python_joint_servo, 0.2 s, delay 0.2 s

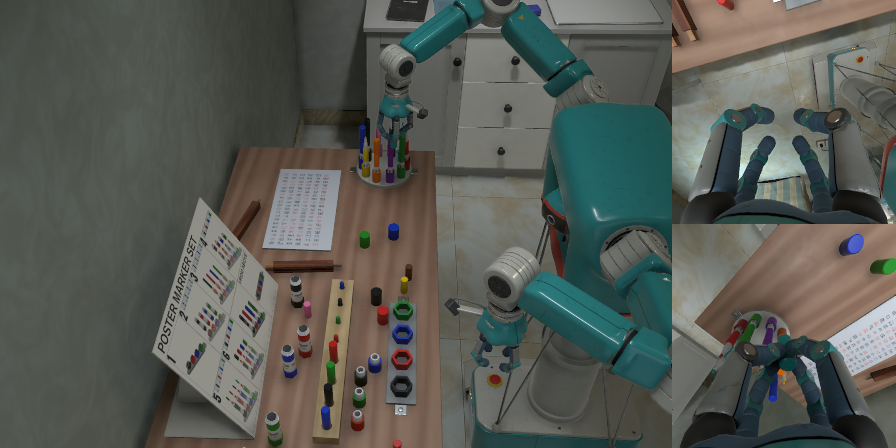R joints 126 64 -123 94 125 -70 32, 499 -292 205, 1 0 -100, 100 8 1, 10, tips 0 -7 121, 11 0 122, 0 16 123, -11 0 121. L joints 136 113 -116 129 -69 95 -20, 299 420 237, -1 1 -100, 52 -85 -1, 31, tips 0 22 123, 22 0 123, 0 -22 123, -22 0 123. Torso joints 349. Base. Camera 481 1178 1259, 9 -73 -68, -100 -9 -4
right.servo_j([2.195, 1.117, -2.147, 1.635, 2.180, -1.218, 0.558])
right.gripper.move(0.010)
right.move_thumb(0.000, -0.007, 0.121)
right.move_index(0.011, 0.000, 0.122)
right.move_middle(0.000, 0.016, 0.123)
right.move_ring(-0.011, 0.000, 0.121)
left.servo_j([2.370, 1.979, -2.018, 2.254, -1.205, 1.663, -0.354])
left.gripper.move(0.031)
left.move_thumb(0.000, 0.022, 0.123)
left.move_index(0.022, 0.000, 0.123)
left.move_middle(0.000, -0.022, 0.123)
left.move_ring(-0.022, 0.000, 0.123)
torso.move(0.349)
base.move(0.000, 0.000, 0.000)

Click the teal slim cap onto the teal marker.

right.servo_j([2.137, 1.361, -2.124, 1.616, 2.074, -1.323, 0.432])
right.gripper.move(0.000)
right.move_thumb(0.000, 0.009, 0.111)
right.move_index(-0.017, 0.003, 0.101)
right.move_middle(0.000, -0.016, 0.099)
right.move_ring(0.015, 0.003, 0.102)
left.servo_j([2.371, 1.978, -2.018, 2.255, -1.204, 1.663, -0.352])
left.move_thumb(0.000, 0.023, 0.123)
left.move_index(0.023, 0.000, 0.123)
left.move_middle(0.000, -0.022, 0.122)
